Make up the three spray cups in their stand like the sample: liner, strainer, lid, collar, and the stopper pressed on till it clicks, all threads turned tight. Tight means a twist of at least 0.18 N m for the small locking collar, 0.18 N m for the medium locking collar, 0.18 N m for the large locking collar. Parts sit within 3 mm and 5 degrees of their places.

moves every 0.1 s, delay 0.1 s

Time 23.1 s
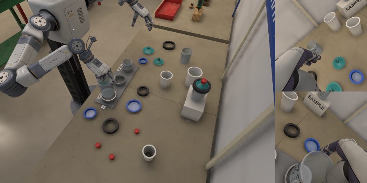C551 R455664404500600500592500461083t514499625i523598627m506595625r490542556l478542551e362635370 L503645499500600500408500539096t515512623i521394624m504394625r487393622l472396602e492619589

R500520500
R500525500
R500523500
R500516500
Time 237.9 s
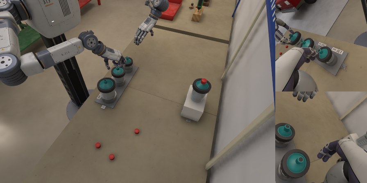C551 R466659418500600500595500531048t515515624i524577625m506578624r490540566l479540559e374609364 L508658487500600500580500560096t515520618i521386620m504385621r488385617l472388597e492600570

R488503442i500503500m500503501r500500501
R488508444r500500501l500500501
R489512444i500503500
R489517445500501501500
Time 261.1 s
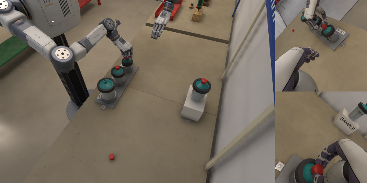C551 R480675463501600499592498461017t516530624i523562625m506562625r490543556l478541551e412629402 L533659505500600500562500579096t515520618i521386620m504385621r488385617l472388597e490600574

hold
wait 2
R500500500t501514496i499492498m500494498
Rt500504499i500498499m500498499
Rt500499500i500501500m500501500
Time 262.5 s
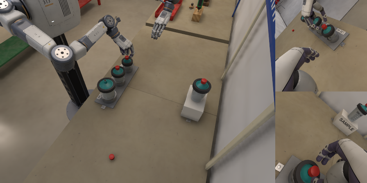C551 R480670463500600500592500461035t515522624i524571625m506572625r490540564l478540556e412627402 L533659505500600500562500579096t515520618i521386620m504385621r488385617l472388597e490600574

Rr500500502l500500502
hold
Rt500505500i500495500m500495500l501500502
hold
R499501500t500505500i500495500m500495500
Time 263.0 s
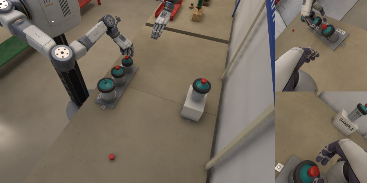C551 R480670463500600500592500461027t515526624i524568625m506568625r490540566l479539559e412627402 L533659505500600500562500579096t515520618i521386620m504385621r488385617l472388597e490600574

Rt500504500i500495500m500495500
Rt500504500i500495500m500495500
R500500500t500504500i500495500m500495500
R500501500t500504500i500495500m500494500
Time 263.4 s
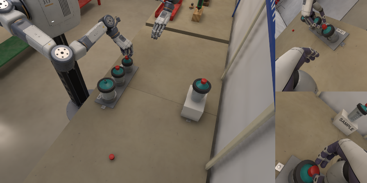C551 R480671463500600500592500461017t515530624i524562625m506562626r490540566l479539559e412627402 L533659505500600500562500579096t515520618i521386620m504385621r488385617l472388597e490600574

R500503500t500504500i500495500m500494500
R500505500t500504500i500495500
R500505500t500504500i500497500
R500505500t500502499m500498499
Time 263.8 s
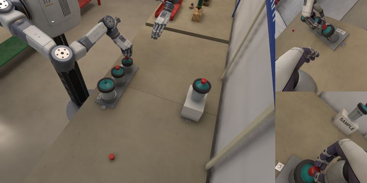C551 R480672463500600500592500461006t515535624i524556626m506556625r490540566l479539559e412628402 L533659505500600500562500579096t515520618i521386620m504385621r488385617l472388597e490600574

R500506500t501508497i499496498m500496498r500500498l500500499
R499508500t501511496i499494498m499494498r500500497l500500497
R499509500t500506499i499496499m500497500r500500497
R500511499r500500497l500500498
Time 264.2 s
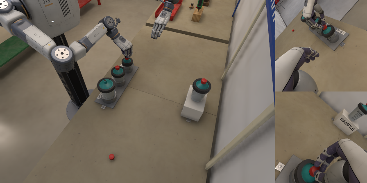C551 R480672463501600500592499461001t515537623i524557626m506551623r490540564l479540557e412629402 L532658505500600500562500579096t515520618i521386620m504385621r488385617l472388597e490600574

R501512499r500501498
R500514499r500501498
R500516499e499503501
R501518498l501501499
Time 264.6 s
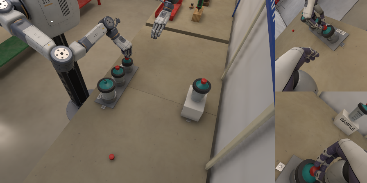C551 R480673464501600501592499461000t514538623i524557626m506550623r490541561l478539556e412629402 L532658505501600500562500579096t515520618i521386620m504385621r488385617l472388597e490600574

R501520498r500500499
R502501499r500501498l500501498
Rt502504499r500501498
Rr500501498
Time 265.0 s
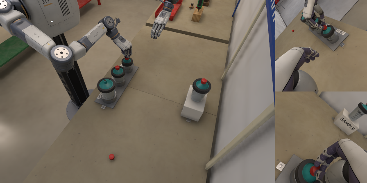C551 R481672464500600500592500461000t514538624i523555626m506551624r490542559l478541554e412628402 L533659505500600500562500579096t515520618i521386620m504385621r488385617l472388597e490600574

R500503499l500500499
hold
hold
R499497497t501502500i500498499m500502501
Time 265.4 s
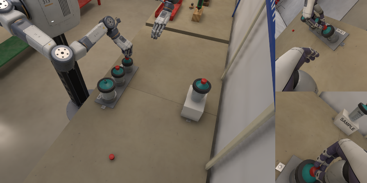C551 R480672464500600500592500461000t514539623i524556626m506551624r490542559l478541553e412628402 L532658505500600500562500579096t515520618i521386620m504385621r488385617l472388597e490600574

R500491493t501492501i500508500m500512502r500500502l501500502
R499485483500502500500t501480501i502519500m500524501r500497504l500500503
R497484471500503500500t500475501i500524500m500526500r500498504l500499505
R495486456500505500500r500498504
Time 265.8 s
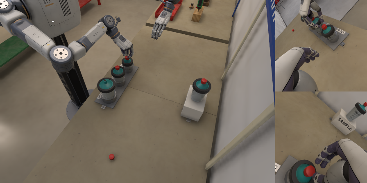C551 R480668457500600500591500459036t515522625i525573626m506573625r490540562l478540556e410626398 L533659505500600499562500579096t515520618i521386620m504385621r488385617l472388597e490600574

R494490445500505500500r500500502l501499503
R494494440500506500500m500502500r500500502e473491465
R494496439500506500500
R494498441500506500500r500500502
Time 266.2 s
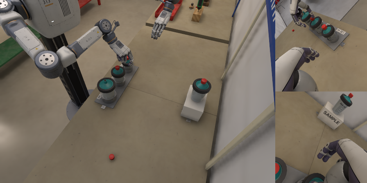C551 R478665435500600500588500452052t515513625i524580625m506581625r490540565l479539559e400623384 L533659505500600500562500579096t515520618i521386620m504385621r488385617l472388597e490600574

R493501441499506500500
R494503441499506500500
R494506440500506500500e470494478
R494506439500506500500
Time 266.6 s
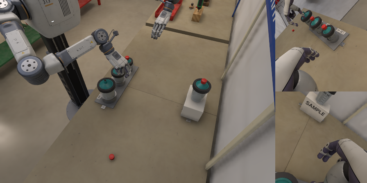C551 R476666408500600500583500444052t515513625i524580625m506581625r490540566l479539559e388622374 L533659505500600499562500579096t515520618i521386620m504385621r488385617l472388597e490600574

R494507440500506500500
R494509441500507500500
R493511442500506500500
R493513441500506500500e479499491
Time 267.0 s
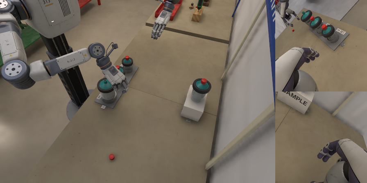C551 R474669387500600500578500438052t515513625i524580625m506581625r490540566l479539559e377621369 L533659505500600500562500579096t515520618i521386620m504385621r488385617l472388597e490600574

R494515442500506500500e482497492
R494517442499506500500
R494517442499506500500
R494516442500506500500
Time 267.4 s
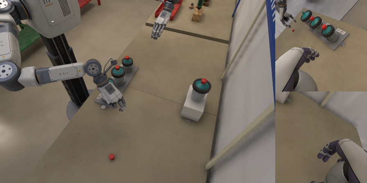C551 R472675364499600500573500432052t515513625i524580625m506581625r490540566l479539559e371621366 L533659505500600500562500579096t515520618i521386620m504385621r488385617l472388597e490600574

R494516442500506500500
R493516442499506499500
R494517443499506499500e502500501
R494516442500506500500
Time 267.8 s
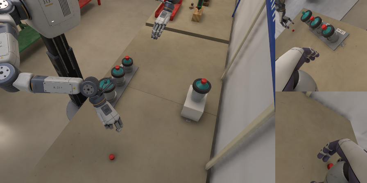C551 R470682341500600500567500426052t515513625i524580625m506581625r490540566l479539559e370622366 L533659505500600500562500579096t515520618i521386620m504385621r488385617l472388597e490600574

R495516444500506500500
R495516449499505500500
R495516456499505499500
R497513469
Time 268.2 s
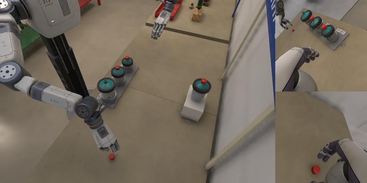C551 R467689318500600500561500421052t515513625i524580625m506581625r490540566l479539559e377623369 L533659505500600500562500579096t515520618i521386620m504385621r488385617l472388597e490600574

R499510482500502500500
R500506493
hold
R500500500499500500500
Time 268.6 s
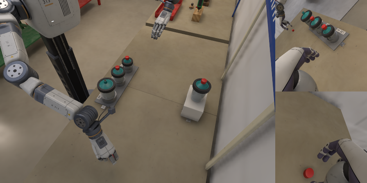C551 R467691315500600501560501420052t515513625i524580625m506581625r490540566l479539559e380623371 L533659505500600500562500579096t515520618i521386620m504385621r488385617l472388597e490600574

hold
hold
R500509501t500505500i500495500m500495500
R499518501
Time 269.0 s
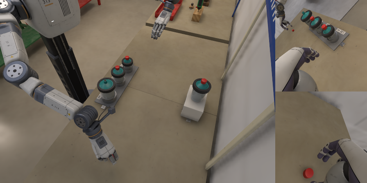C551 R467692315500600500560500420050t515514625i524579625m506579625r490540566l479539559e380624371 L533659505500600500562500579096t515520618i521386620m504385621r488385617l472388597e490600574

R499524501t500505500i500495500m500495500
R500523500t500505500i500495500m500495500
R500518500t500501500i500499500m500499500
R500513501t500505499i500498500m500498500r500501499
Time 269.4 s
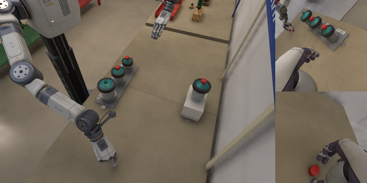C551 R467701315500600500561500420038t515520625i524573625m506573625r490540566l479539559e384628374 L533659505500600500562500579096t515520618i521386620m504385621r488385617l472388597e490600574

Rt500501500i500501500m500500501r500501500
R500502500t500508499i500496500m500496500r500500499l500500499
Rt500499500i500501500m500499500r499500500l500500501
Rt500499500i500499500
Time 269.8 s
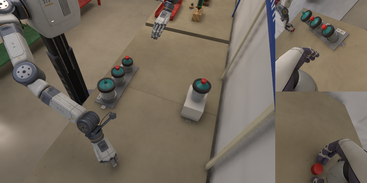C551 R467702315500600500560500420033t515524624i524572625m506571625r490540566l479539560e384628375 L533659505500600500562500579096t515520618i521386620m504385621r488385617l472388597e490600574

Rl500500501
Rt500504500i500495500m500495500
hold
R501500500t500504500i500495500m500495500
Rt500503500i500495500m500495500
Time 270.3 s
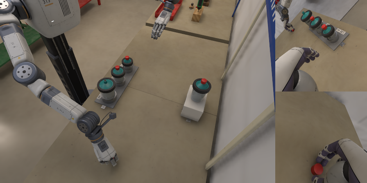C551 R467702315500600500561500420025t515526624i524567625m506566625r490540566l479539560e385628375 L533659505500600500562500579096t515520618i521386620m504385621r488385617l472388597e490600574

Rt500503500i500495500m500495500
Rt500503500i500495500m500495500
Rt500499500i500495500m500495500
Rt500504499i500499499m500498499l500500499
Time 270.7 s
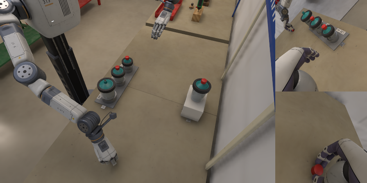C551 R467702316500600500561500420020t515527625i524562626m506562626r490540566l479539560e385628375 L533659505500600500562500579096t515520618i521386620m504385621r488385617l472388597e490600574

Rt501512497i499497499m500496498r500500498l500500498
Rt502521494i499494497m499494496r501500497l501500497
R499497500t502520494i499492497m499492496
R499492501t501519494i498490497m499490496r500500497l501501497
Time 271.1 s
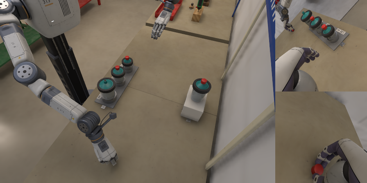C551 R467702316500600500560500420017t516530624i524562625m506562625r490540563l479539557e384628375 L533659505500600500562500579096t515520618i521386620m504385621r488385617l472388597e490600574

R498483506500499500500i498490497m500490496r500500497
R497475515500498500500r500500497l500500498e474489482
R495470527500497500500r500500497l500500498
R494472540500496500500
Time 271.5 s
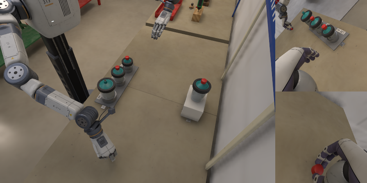C551 R466693321500600499562500422017t516530624i524562625m506561625r490540560l479540554e375625369 L533659505500600500562500579096t515520618i521386620m504385621r488385617l472388597e490600574

R494473548500495500500r500501497l500501498
R494475552501494500500
R494475553501494500500
R494476554501493500500r499501499l500501498e483492493
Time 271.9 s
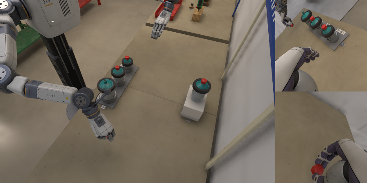C551 R463683340500600499568499426017t516530624i524562625m506561625r491541557l479541552e364622364 L533659505500600499562500579096t515520618i521386620m504385621r488385617l472388597e490600574

R494476554501493501500e488492495
R494476554501494501500e492492496
R494476554501494501500t500519494r500502499e495493497
R494476554500494500500
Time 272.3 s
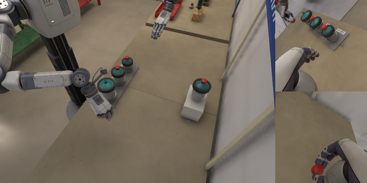C551 R460673362500600500574500432017t516530624i524562625m506562625r490542556l478542551e360619363 L533659505500600500562500579096t515520618i521386620m504385621r488385617l472388597e490600574

R494476554500494500500
R494476554501494500500
R494476554501493501500
R494476554501493501500e515493501
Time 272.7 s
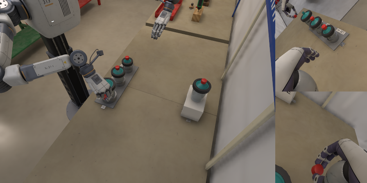C551 R457664383500600500579499439017t515530624i524562625m506562625r490543556l478542551e361618363 L533659505500600500562500579096t515520618i521386620m504385621r488385617l472388597e490600574

R495479550500494501500
R495484544500495500500
R496491534501496500500
R497496521
